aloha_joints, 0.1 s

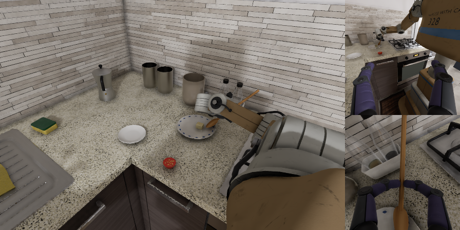R joints 3 58 7 73 -21 -83 -141, 273 -808 63, -15 -80 -58, -88 38 -29, 5, tips 0 -12 129, 0 9 130. L joints 64 30 -58 70 -84 54 108, 341 75 211, -45 -88 -13, -89 44 7, 126, tips 0 75 146, 0 -74 147. Torso joints 579. Camera 68 -74 566, 47 -67 -58, -82 -58 0
[1.117, 0.520, -1.007, 1.224, -1.463, 0.937, 1.879, 1.00, 0.000, 0.075, 0.146, 0.000, -0.074, 0.147, 0.056, 1.012, 0.115, 1.274, -0.361, -1.452, -2.465, 0.04, 0.000, -0.012, 0.129, 0.000, 0.009, 0.130, 0.579]

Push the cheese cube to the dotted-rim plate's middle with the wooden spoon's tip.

[1.118, 0.519, -1.008, 1.223, -1.463, 0.938, 1.878, 1.00, 0.000, 0.075, 0.146, 0.000, -0.074, 0.147, 0.086, 1.009, 0.075, 1.266, -0.351, -1.457, -2.458, 0.00, 0.000, -0.005, 0.125, 0.000, -0.003, 0.123, 0.580]
